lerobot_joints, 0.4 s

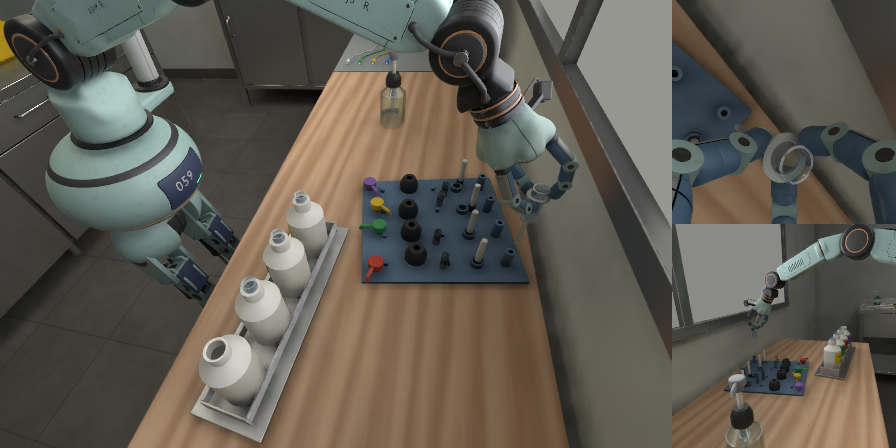R joints 7 61 47 3 34 56, 817 -93 202, 55 -5 -83, 35 -89 28, 21, tips 0 -18 146, 17 9 146, -16 9 146. Torso joints 319. Base. Camera 642 -504 556, -23 64 -73, 97 23 -10
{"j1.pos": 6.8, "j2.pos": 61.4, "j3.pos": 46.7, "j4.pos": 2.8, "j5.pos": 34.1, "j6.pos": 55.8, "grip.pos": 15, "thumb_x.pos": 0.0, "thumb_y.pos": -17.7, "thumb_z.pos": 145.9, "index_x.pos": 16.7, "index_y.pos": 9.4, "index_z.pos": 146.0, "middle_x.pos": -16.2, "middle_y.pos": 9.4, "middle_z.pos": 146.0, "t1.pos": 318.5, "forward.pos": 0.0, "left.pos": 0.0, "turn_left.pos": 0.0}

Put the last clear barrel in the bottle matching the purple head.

{"j1.pos": 12.9, "j2.pos": 46.5, "j3.pos": 71.8, "j4.pos": 13.6, "j5.pos": 25.1, "j6.pos": 39.7, "grip.pos": 4, "thumb_x.pos": 0.0, "thumb_y.pos": -7.2, "thumb_z.pos": 141.2, "index_x.pos": 3.9, "index_y.pos": 2.3, "index_z.pos": 139.4, "middle_x.pos": -4.2, "middle_y.pos": 2.1, "middle_z.pos": 139.4, "t1.pos": 318.5, "forward.pos": 0.0, "left.pos": 0.0, "turn_left.pos": 0.0}
